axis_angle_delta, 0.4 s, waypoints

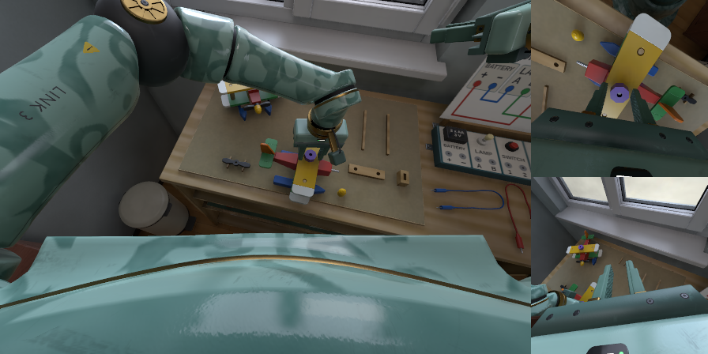R 491 -323 1180, 74 35 -57, 43 -90 -1, 24. L 389 -121 929, 0 0 -100, 2 100 0, 41. Base. Camera 104 -1 1420, 41 0 -91, 0 -100 0

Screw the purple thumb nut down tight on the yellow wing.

right position: 0.0 0.0 0.0
left position: 0.1 0.0 0.0; rotation: 0.00 -0.01 1.00 52.2
base: 0.0 0.0 0.0
